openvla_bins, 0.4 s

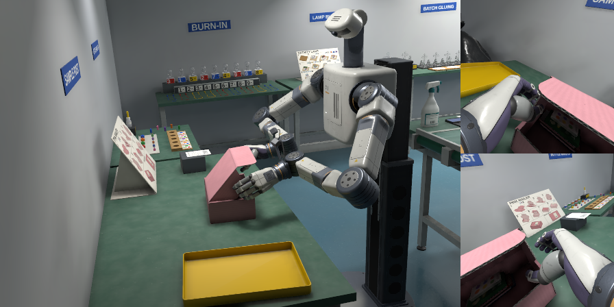R 27 47 1839, -67 69 -28, -67 -39 63, 56, tips 15 11 124, 21 82 125, 4 82 125, -12 83 121, -27 85 109. L 30 122 1614, -77 46 45, 46 -9 88, 3, tips 16 -40 123, 22 -60 126, 4 -54 124, -13 -52 122, -27 -54 110. Base. Camera 1544, -7 -95 -31

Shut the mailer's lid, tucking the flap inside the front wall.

141 118 144 128 128 128 148 128 128 128 128 128 128 128 128 128 128 128 128 128 128 128 128 128 128 128 128 128 0 128 128 128 128 129 128 128 128 128 128 128 128 128 128 128 128 128 128
